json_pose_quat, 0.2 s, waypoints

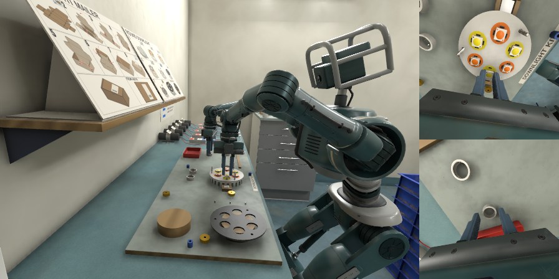R 514 -299 43, 0 -1 -100, 13 99 -1, 42. L 425 41 63, 0 19 -98, -100 0 0, 16. Base. Camera 455 828 392, 5 -97 -25, -100 -6 3
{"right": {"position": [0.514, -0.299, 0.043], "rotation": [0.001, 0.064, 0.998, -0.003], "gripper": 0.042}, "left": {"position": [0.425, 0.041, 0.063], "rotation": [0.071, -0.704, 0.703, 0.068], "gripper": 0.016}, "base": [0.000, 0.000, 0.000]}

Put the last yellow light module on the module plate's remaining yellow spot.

{"right": {"position": [0.515, -0.299, 0.033]}, "left": {"position": [0.425, 0.041, 0.057], "gripper": 0.010}}
